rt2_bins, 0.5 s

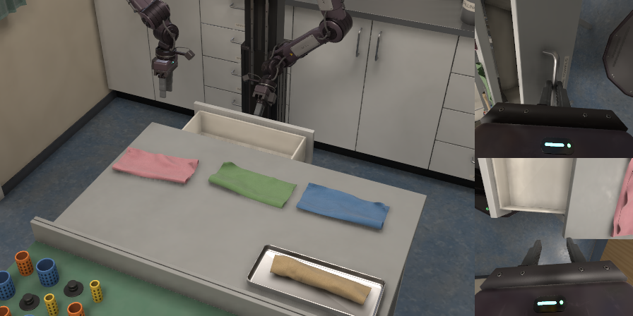R 382 -164 942, 18 1 -98, 97 17 17, 51. L 182 88 760, 73 -1 -69, -69 0 -73, 10. Base. Camera 1916 819 2069, -71 -33 -62, -41 91 -1

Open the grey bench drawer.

0 128 128 128 128 128 128 138 118 128 128 129 136 128 255 128 128 128
